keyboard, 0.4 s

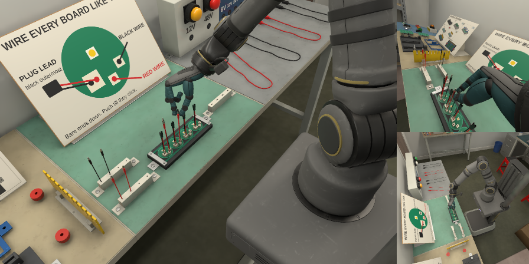R -74 514 549, -13 89 -44, -99 -7 15, 0, tips 13 28 105, 14 45 106, 5 37 59. Base. Camera 635, -3 73 68, 100 4 0

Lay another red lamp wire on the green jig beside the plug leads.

> z14 thumb 0 -7 0 index 0 9 0 middle 0 0 2
